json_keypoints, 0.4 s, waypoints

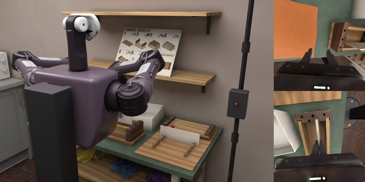R 479 86 1001, 0 0 -100, -100 4 0, 3. L 470 377 1000, -1 -27 -96, -4 -96 27, 50. Base. Camera -697 -659 1588, 84 45 -30, 48 -88 0
{"right": {"points": [479.5, 86.1, 1121.0, 491.0, 85.5, 1001.0, 467.7, 86.4, 1001.0]}, "left": {"points": [471.0, 408.6, 1116.0, 468.4, 343.1, 1009.7, 471.2, 410.3, 991.1]}, "base": [0.0, 0.0, 0.000]}

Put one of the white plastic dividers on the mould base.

{"right": {"points": [479.0, 85.2, 1110.9, 489.6, 85.2, 991.0, 469.6, 86.0, 990.9]}, "left": {"points": [470.6, 407.1, 1116.5, 468.3, 343.2, 1009.1, 471.1, 410.7, 991.6]}}
